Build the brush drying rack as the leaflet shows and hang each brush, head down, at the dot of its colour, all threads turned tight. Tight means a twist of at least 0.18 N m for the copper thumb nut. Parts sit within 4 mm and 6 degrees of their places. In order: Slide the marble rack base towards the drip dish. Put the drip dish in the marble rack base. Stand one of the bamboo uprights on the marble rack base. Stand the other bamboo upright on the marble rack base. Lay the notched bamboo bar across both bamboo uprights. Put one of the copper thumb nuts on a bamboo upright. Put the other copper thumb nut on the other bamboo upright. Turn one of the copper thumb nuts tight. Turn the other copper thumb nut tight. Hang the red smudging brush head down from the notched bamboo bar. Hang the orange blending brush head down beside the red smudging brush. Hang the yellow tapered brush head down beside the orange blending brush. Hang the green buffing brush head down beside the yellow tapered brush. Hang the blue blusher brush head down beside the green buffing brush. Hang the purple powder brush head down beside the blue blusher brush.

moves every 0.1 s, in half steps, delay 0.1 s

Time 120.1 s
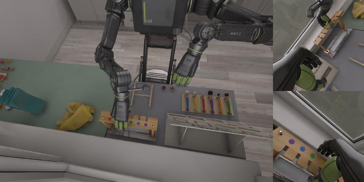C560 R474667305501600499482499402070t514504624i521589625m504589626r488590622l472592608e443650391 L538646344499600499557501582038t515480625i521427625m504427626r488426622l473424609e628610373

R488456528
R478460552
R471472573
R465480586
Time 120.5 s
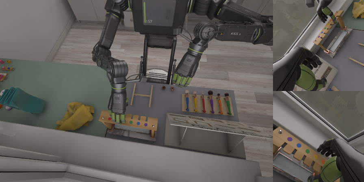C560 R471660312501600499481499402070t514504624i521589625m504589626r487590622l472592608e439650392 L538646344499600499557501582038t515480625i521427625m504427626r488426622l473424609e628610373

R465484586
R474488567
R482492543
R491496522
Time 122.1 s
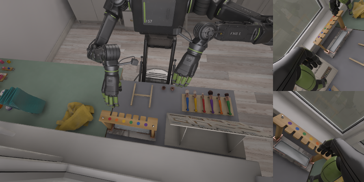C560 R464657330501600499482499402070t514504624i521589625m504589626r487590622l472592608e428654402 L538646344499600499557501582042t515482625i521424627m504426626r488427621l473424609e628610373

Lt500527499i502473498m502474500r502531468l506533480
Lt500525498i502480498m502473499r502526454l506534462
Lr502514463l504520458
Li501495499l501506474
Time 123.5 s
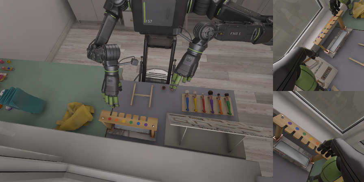C560 R464657330501600499482499402078t515501625i522594626m504592626r487581620l473587610e428654402 L538646344499600499557501582096t515512623i524395624m506394626r490460566l479461560e628610373

Rt500490499m502512500r503468451l506456456
Ri501504499r502488467l502480454
Rl500498473
Rl500502493
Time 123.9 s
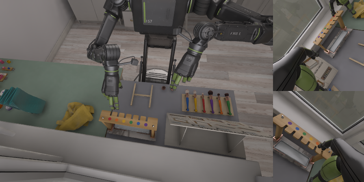C560 R464657330501600499482499402096t515488623i524604625m506606626r490540571l479538565e428654402 L538646344499600499557501582096t515512623i524395624m506394626r490460566l479461560e628610373

Rr500500496l500501496
Rr500500498l501500498
Rr500500498
Rr500501499l500500499
hold
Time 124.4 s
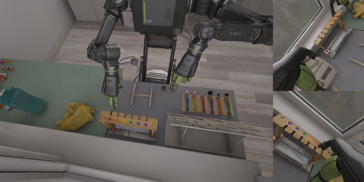C560 R464657330501600499482499402096t515488623i524605625m506606626r490540567l479539560e428654402 L538646344499600499557501582096t515512623i524395624m506394626r490460566l479461560e628610373

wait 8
R509506509500496500500t500509502i500494501m500494500
R523516517500492500500t500515502i500488501m500488500
R541528530500488500500i500489500
R555538540500484500500m500489499
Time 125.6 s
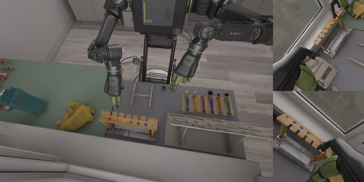C560 R469660333501600499487500401079t515501626i523593626m506596626r490540566l478539559e429657404 L538646344499600499557501582096t515512623i524395624m506394626r490460566l479461560e628610373

R564548547500480500500i500493499m500489500
R568552548500480500500t500502498i500489500m500488500
R570552548500478500500t500507499i500488500m500488500
R568552548500478500500t500509500i500488500m500488500e512528524
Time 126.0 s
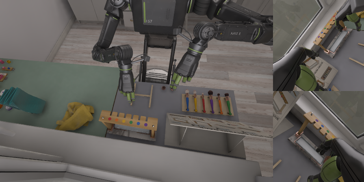C560 R481670341501600499500499400064t515505625i523584625m506584626r490540566l478539559e432663408 L538646344499600499557501582096t515512623i524395624m506394626r490460566l479461560e628610373

R568550550500478500500t500510500i500495500m500495500
R570552550500478500500t500511500i500495500m500495500
R570552550500478500500t500501500i500498500r500500499
R568552550500478500500t500506499i500493499m500493499r500500498l501500499
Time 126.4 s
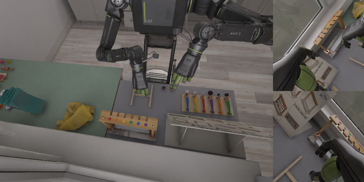C560 R496682352500600500517500401043t515517625i523575625m506575625r490540566l478539559e435669413 L538646344499600499557501582096t515512623i524395624m506394626r490460566l479461560e628610373

R570552550500478498500t500501500i500499500m500499500r500500499l501500500
R568550548500480498500t500510499i500496500m500496499r500500499l500500499
R568550550500480500500t500501500i500502500m500502500r500500501l500500501
R568550550500478500500i500501500
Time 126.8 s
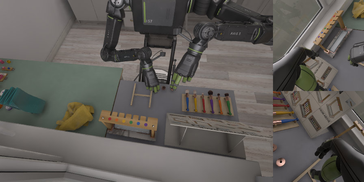C560 R512694362500600500532500405034t515522624i523571625m506571625r490540565l479539559e440675418 L538646344499600499557501582096t515512623i524395624m506394626r490460566l479461560e628611373

R564548547500478500500
R559542542498482500500
R543532532500486500500
R528520522500490498500
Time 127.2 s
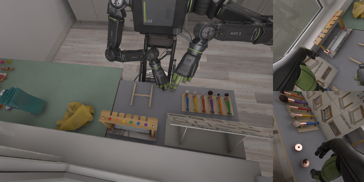C560 R525704371500600499546500411038t515520624i523573625m506573625r490540566l479539560e447680422 L538646344499600499557501582096t515512623i524395624m506394626r490460566l479461560e628611373

R512510512
hold
R498498502500500500500
hold
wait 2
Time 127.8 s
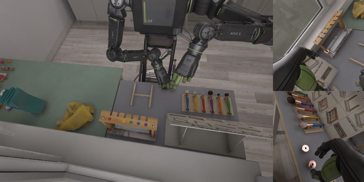C560 R528707373500600500549500413038t515520624i523573625m506573625r490540566l479539560e448681424 L538646344499600499557501582096t515512623i524395624m506394626r490460566l479461560e628611373

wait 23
R498504500
R498510500e495496497
R496518501500500502500
R494524499
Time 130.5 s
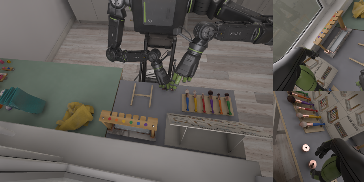C560 R528709373499600500549500413038t515520624i523573625m506573625r490540566l479539560e448680423 L538646344499600499557501582096t515512623i524395624m506394626r490460566l479461560e628610373

R496528501
R496524501
R498516500
R498508502
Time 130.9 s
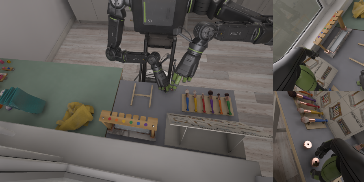C560 R527714372499600500549500413038t515520624i523573625m506573625r490540566l479539560e447681425 L538646344499600499557501582096t515512623i524395624m506394626r490460566l479461560e628610373

hold
R498500502
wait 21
Rt500502500i500498500m500498500 Lt500496502i500502501m500502500
Rt500505500i500495500m500496500 Lt500482502i500512501m500512500
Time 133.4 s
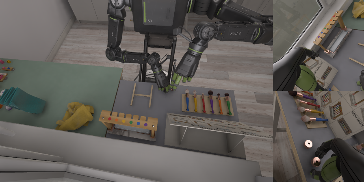C560 R527715372499600500549500413037t515520624i523573625m506573625r490540566l479539560e447681426 L538646344499600499557501582096t515512623i524395625m506394626r490460566l479461560e628610373

Rm500496500
Rt500504500i500495500m500496500 Li500511500m500511500
Rt500504500i500495500m500496500 Lt500491500i500510500m500511500
Ri500495500m500496500 Lt500489500i500511500m500511500
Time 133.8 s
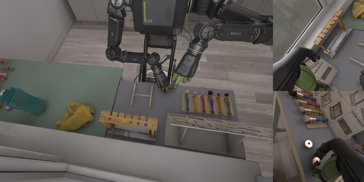C560 R527715372499600500549500413026t515526624i524566625m506567625r490540566l479539560e447681426 L538646344499600499557501582069t515493625i524410626m506409626r490460566l479461560e628610373

Rt500504500i500495500m500496500 Lt500488500i500510500m500512500
Rt500499500i501500500m500496500 Lt500490500i500510500m500512500
Ri500501500m500496500 Lt500501500i500500499m500501500
Rm500496500 Lt500495499i500503499m500503499r500500498l500500499
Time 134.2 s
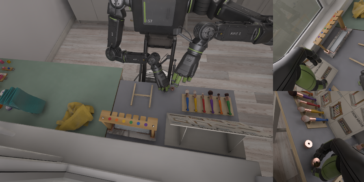C560 R527715372499600500549500413023t515526624i524565626m506563625r490540566l479539560e447681426 L538646344499600499557501582045t515482625i524422626m506422626r490460566l479461560e628610373

Rt500505499i499497499m500500499 Lt500501500i500502500r499500500l501500500
Rt500511498i499494499m500499499r500500497l500500498 Lt500495499i500505500m500505499r500500499l500500499
Rt500509498i500495499l501500497 Lt501491498i500506500m500507499r500500497l500500498
Rm500497499r500500497 Lt500500499i500500501m500500501r500500501l500500501
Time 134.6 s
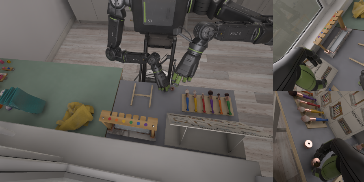C560 R527715372499600500549500413021t515528624i524564625m506563625r490540565l479539559e447681426 L538646344499600499557501582041t515480624i524424625m506424625r490460565l479461559e628610373

Rt501508498i499495498r500500497l501501497 Lt500496500i500502500m500501500r500500501l501500500
R498492502t501509498i499494498m500495498r500500497 Lt499504501m500500501r500500502l500500501
R498484500t501510498r500500497l500500498 L499498504t500502501i500502500
R487470494500498500500r500500497l500500498
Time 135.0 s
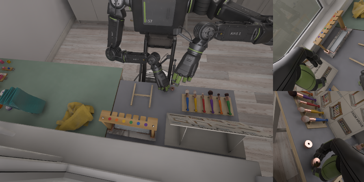C560 R527714372499600500549500413020t515528624i524563625m507563625r490540561l479540555e447681425 L538646344499600499557501582037t515478624i524427625m506426625r490460566l479461559e628610373

R474458486500496500500l500500498 L499498506
R451448473500494500500t501511498r500501497l500501498 L499498506
R434448464500490500500t501511497l500501498 L499498506
R423446457500488500500t502512497i499493498 L499504508500496500500
